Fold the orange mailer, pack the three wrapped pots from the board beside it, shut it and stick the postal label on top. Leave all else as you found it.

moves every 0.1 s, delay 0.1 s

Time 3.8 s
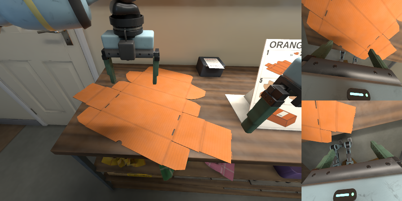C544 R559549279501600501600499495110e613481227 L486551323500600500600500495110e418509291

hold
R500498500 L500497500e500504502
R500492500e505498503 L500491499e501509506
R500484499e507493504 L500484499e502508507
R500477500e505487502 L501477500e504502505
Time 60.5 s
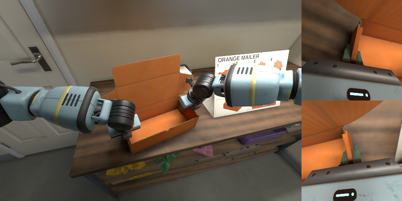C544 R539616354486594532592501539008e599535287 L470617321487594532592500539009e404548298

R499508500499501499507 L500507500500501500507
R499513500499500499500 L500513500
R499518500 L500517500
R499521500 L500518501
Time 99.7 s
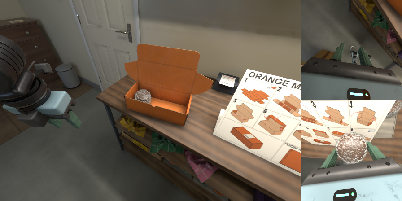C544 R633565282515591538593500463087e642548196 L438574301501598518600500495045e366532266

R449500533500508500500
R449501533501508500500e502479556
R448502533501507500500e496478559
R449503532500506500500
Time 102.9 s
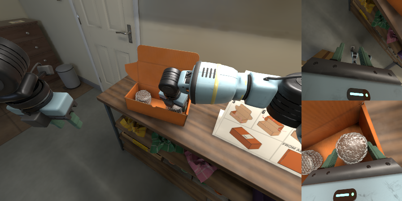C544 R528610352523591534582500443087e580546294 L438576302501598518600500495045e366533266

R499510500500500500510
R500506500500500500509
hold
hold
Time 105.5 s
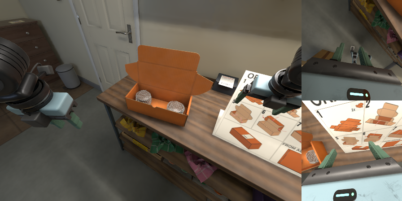C544 R592574319521591537586501449099e635534249 L438576302501598518600500495045e366533266

R553491470500496499500
R553491470500497499504
R552492470500497500500
R553492470500497500500
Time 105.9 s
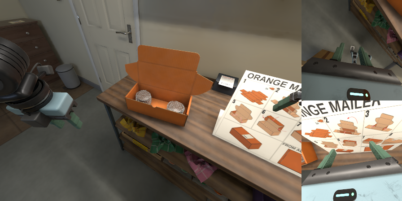C544 R617570304519590538589500455103e643541218 L438576302501598518600500495045e366533266

R553494469500497500500
R552495469501497500500
R552496469501497500500e494518460
R553497469500497499504e494517467
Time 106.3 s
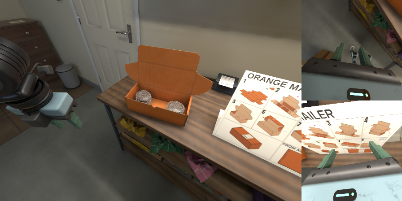C544 R640567291517590540591501459103e642549199 L438576302501598518600500495045e366533267

R553499470500497499500e493515472 Le500498500
R552500470500497500504e493513477
R552501471501496500500e493509479
R554506471500496500500e494509484
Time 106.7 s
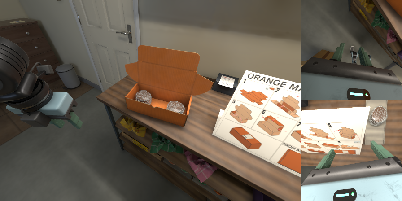C544 R660567279516590541593501463110e640554190 L438576302501598518600500495045e366533266

R554508473500497499500
R555513477501498499500
R553521488501498499500
R550530499500498499500e504499513
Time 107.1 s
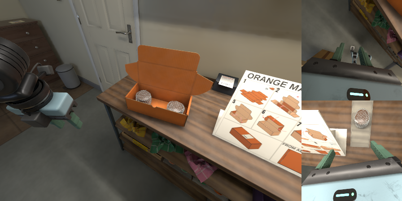C544 R686573268514589543595501468110e638555186 L438576302501598518600500495045e366533267

R541535517
R533537532
R526537541
R521532543
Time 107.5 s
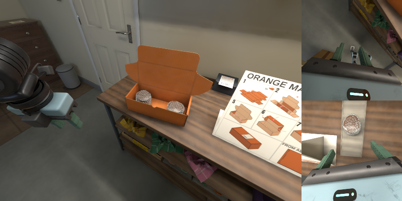C544 R701589278513589543595501469110e642551199 L438576302501598518600500495045e366533266

R516524537
R510515526
R504507514
hold
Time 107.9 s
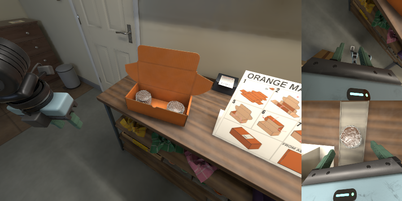C544 R706596290513589543595501469110e643546212 L438576302501598518600500495045e366533266

hold
hold
hold
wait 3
R502512507
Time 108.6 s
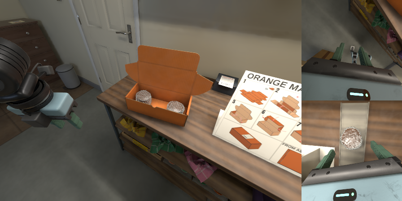C544 R706596290514589543595500469110e643546212 L438576302501598518600500495045e366533266

R505525513500500499500
R506531516
R507529514
R506524512
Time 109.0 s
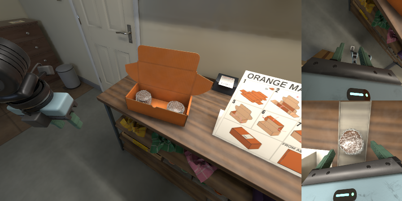C544 R708605295514589543595500469110e643545219 L438576302501598518600500495045e366533266

R504518509
R501509504
R500502501
hold
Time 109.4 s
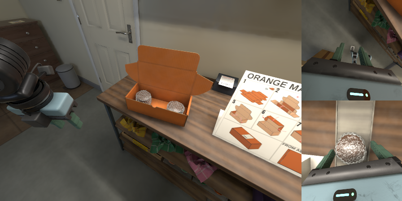C544 R709613298514589543595500469110e642547228 L438576302501598518600500495045e366533266

R500500500500500500496
hold
R500500500500500500496
R500500500500500500496
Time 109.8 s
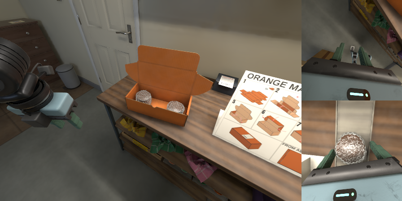C544 R709613298514589543595500469103e642547229 L438576302501598518600500495045e366533266

R500500500500500500496
R500500500500500500496
R500500500500500500496
R500500500500500500496
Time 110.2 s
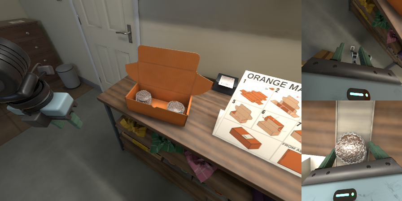C544 R709613298514589543595500469098e642547229 L438576302501598518600500495045e366533266

R500500500500500500496
R500500500500500500496
R500500500500500500496
R500500500500500500496
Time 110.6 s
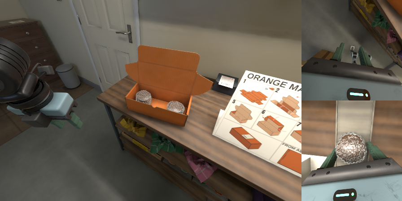C544 R709613299514589543595500469088e642547229 L438576302501598518600500495045e366533266

R500500500500500500496
R501500500500500500496
hold
R500500500500500500496
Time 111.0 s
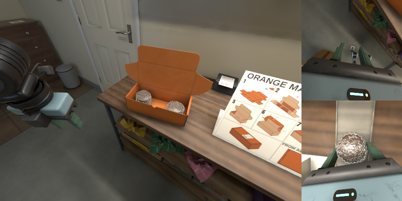C544 R709613299514589543595500469085e642547229 L438576302501598518600500495045e366533266

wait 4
R500500499
hold
hold
R500491499
R500481499
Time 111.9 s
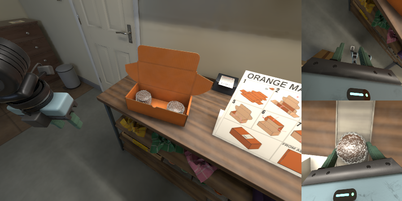C544 R709613298514589543595500469085e642546228 L438576302501598518600500495045e366533266

R499466500
R498455497
R492455483
R486463467500500501500
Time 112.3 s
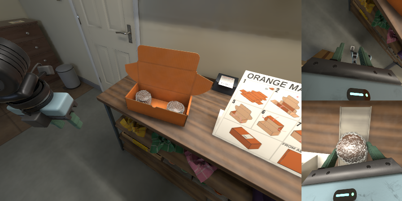C544 R709597297514589543595500469085e643544219 L438576302501598518600500495045e366533266

R482471455
R478477450
R474478450e489527446
R470477453e487525454
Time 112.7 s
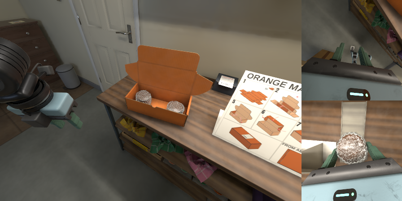C544 R700585277515589543595500468085e641554195 L438576302501598518600500495045e366533266

R464475459500498501500
R458473468500497501500
R450474483500495501500
R444476497500494501500e493507487
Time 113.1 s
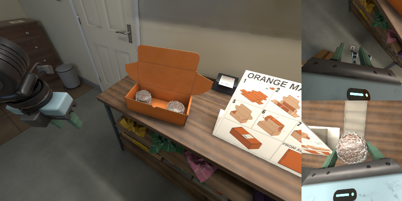C544 R687575262514589543595500470085e636559183 L438576302501598518600500495045e366533266

R442479510500493501500e498504497
R442482519500492501500e502499504
R443486524500491501500e505488507
R443487527500491501500e507484510
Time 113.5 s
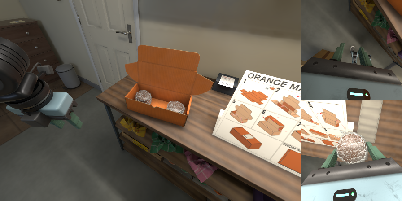C544 R664567264511589544598500478085e635560180 L438576302501598518600500495045e366533266

R443490530500491501500e509485516
R444492531500492500500e510486522
R444493531500492500500e511487528
R444493531500492501500
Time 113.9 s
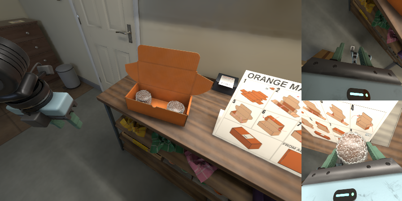C544 R640563276506589545599499489085e638555186 L438576302501598518600500495045e366533266

R445495531500492501500
R445495531500492501500
R445497531500492500500
R445498530500492500500
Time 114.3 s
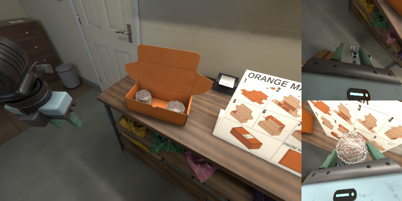C544 R617560289500589545600500500085e642547201 L438575301501598518600500495045e366532266

R446499529500493500500
R446500529500493500500e495480550
R445501529501493500500e491478551
R445501529501493500500e488479551
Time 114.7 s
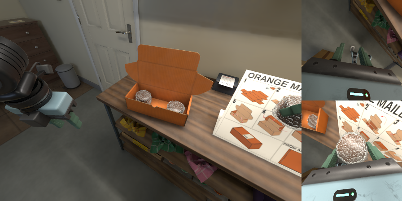C544 R591560304495589545599499513085e642536229 L438576302501598518600500495045e366533266

R446503528500493500500e482483554
R446504528500493501500e478484552
R446507528500494501500
R446507528501494500500
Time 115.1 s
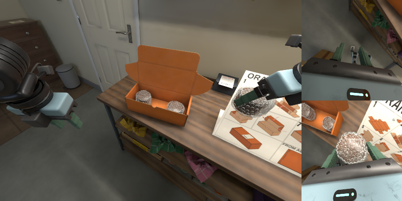C544 R567562317490589544597500523085e633529251 L438576302501598518600500495045e366533266

R447509528501494500500
R447511528501495500500e465495544
R449513529501495500500e460496542
R450515530500496500500e459500539
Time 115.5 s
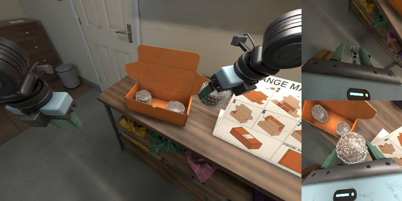C544 R544566329486589543595500531085e617527271 L438576302501598518600500495045e366533266

R452519532500497500500e458504536
R455520534501498500500e457505531
R460523537
R463523542
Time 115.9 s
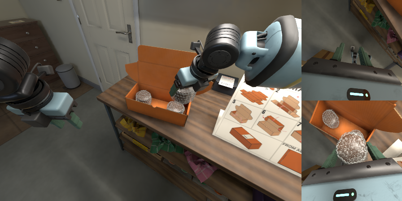C544 R526574341485589542594500534085e604529283 L438576302501598518600500495045e366533266

R469523545
R474521546
R483516537
R490510525e478506506
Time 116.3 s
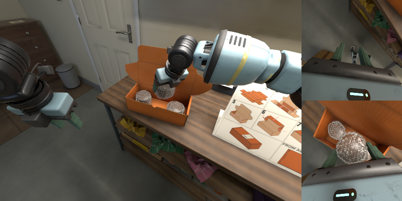C544 R512584359484590542594500535085e584535293 L438576302501598518600500495045e366533266

R497503513e490501502
R501499505501500500500e497499501
hold
hold
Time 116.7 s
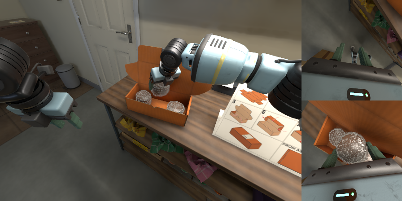C544 R509586366484589542594500535085e578537295 L438576302501598518600500495045e366533266

R501499501
hold
R501507499
R503520497
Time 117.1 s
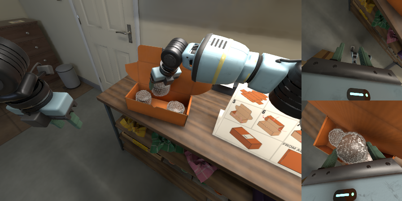C544 R509586366484589543594500534085e578537295 L438576302501598518600500495045e366533266

R504533497
R502542499
R500543500500499500500e497520501
R500537499e498516500
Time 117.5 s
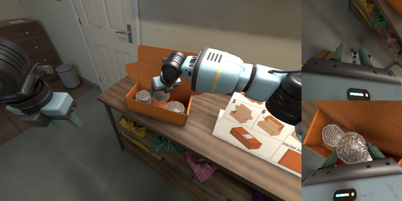C544 R510602366484589542594500535085e579546295 L438576302501598518600500495045e366533266

R500526499e498512500
R500519499
R500511500501500500510
R500505500500500500509
